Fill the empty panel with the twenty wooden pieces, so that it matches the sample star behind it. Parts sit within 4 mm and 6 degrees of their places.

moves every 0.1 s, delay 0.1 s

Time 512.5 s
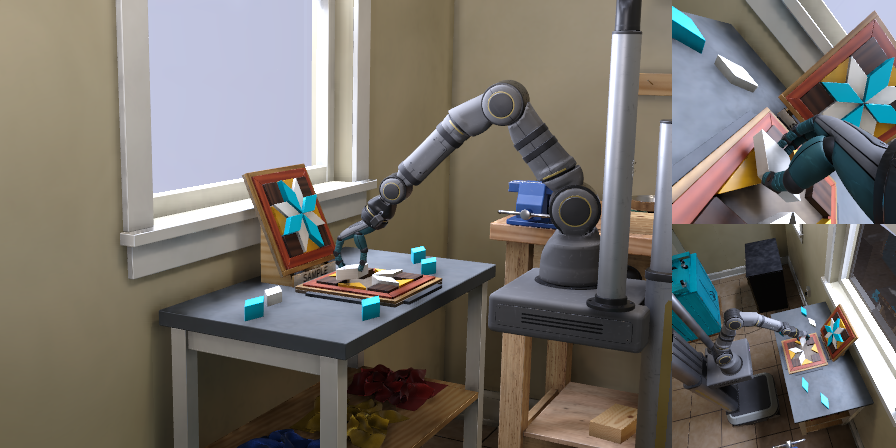C510 R512612771500600500412500548035t513515604i518562606m503562606e591516734

R502499507
hold
hold
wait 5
R500501501499500501500
R500503501499500502500
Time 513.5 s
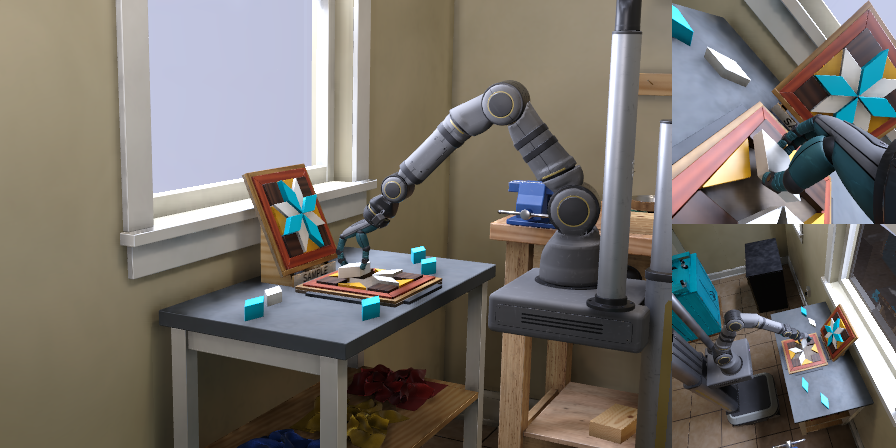C510 R513612773500600500413500549035t513515604i518562606m503562606e592516735

R501506502499501502500
R501508501
R501510501
R500510500
R500511500
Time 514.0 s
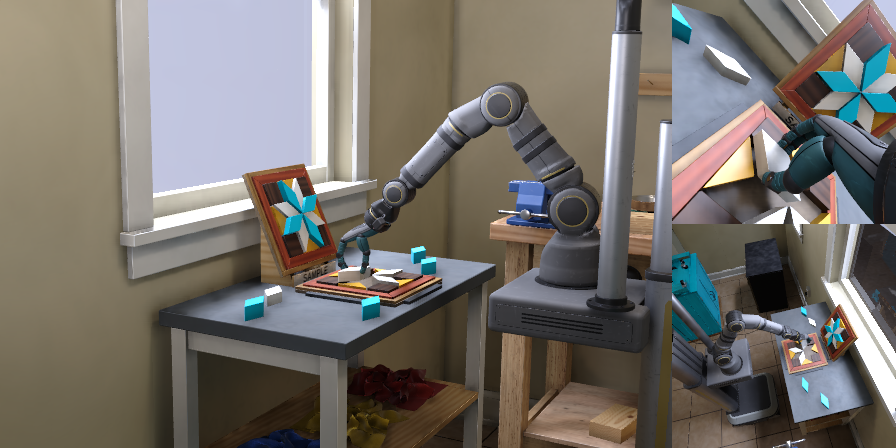C510 R513615773498600499413499549035t513515604i518562606m503562606e590517737

R500510500
R499506500
R499502499
hold
R500500500
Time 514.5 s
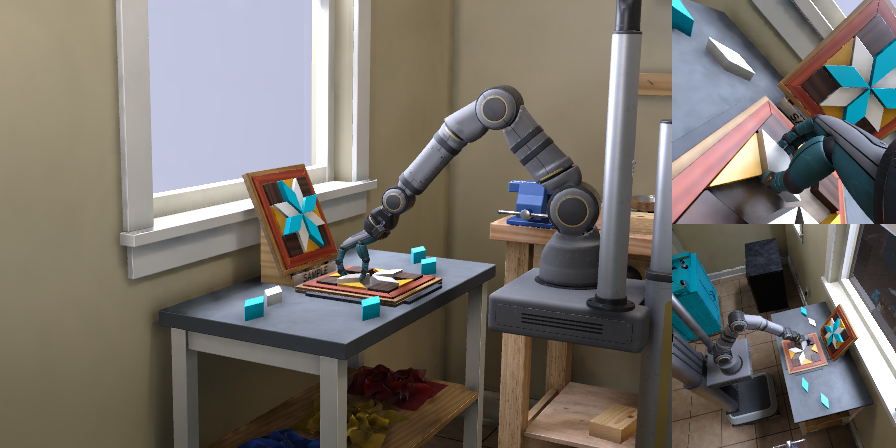C510 R512619773498600499413499549035t513515604i518562606m503562606e589518737

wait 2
R500500500t500502500i500499500m500499500
R500501500t501500500i500499500m500499500
Rt500499500i500501500m500501500
Rt500498500i500502500m500502500
Rt500498500i500503500m500503500
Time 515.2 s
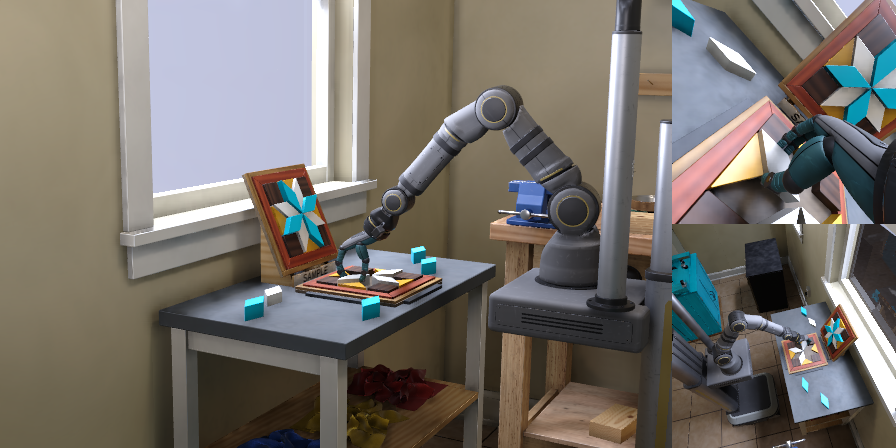C510 R512619772498600499413499549038t513513604i518564606m503563606e588519737

R499499500t500497500i500503500m500504500
R493491497500500499500t500496500i500506500m500508500
R483484492501501498500t500497500
R468484484m500503500
R456490477501502499500
